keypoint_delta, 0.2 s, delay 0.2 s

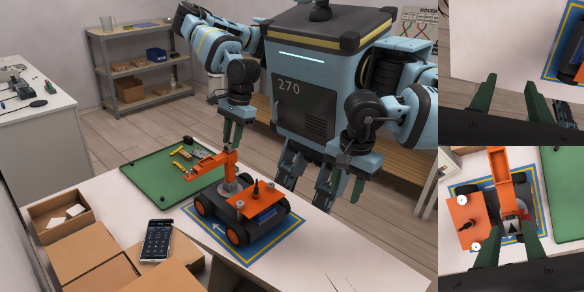R 28 460 796, -17 98 -12, -64 -2 76, 31. L 287 468 563, 0 100 0, -63 0 77, 42. Base. Camera 1517, -1 51 86, 100 2 0

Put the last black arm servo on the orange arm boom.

R484473517502500495506502510 L500500500 B500500500
